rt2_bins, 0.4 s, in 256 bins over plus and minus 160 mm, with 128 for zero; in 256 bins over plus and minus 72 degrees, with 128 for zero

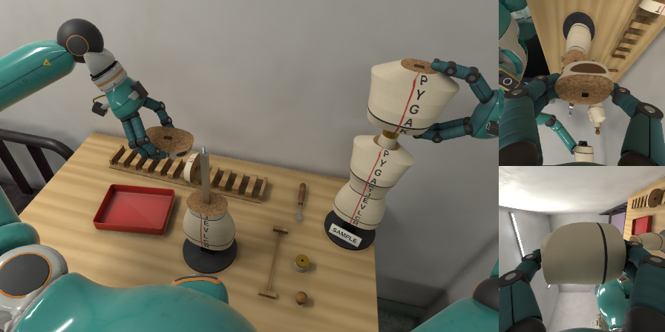R 505 -275 510, 4 100 1, 3 1 -100, 105, tips 0 -66 145, 12 56 146, -12 56 146. L 389 198 361, 8 -50 -86, 99 17 0, 69, tips 0 47 145, 12 -38 146, -12 -42 146. Base. Camera -83 -126 834, 69 19 -70, 31 -95 5

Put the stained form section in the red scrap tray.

0 128 128 128 128 128 128 73 128 128 128 128 128 128 128 128 128 136 168 59 132 128 165 145 128 128 128 128 128 128 128 128 128 128 128 128
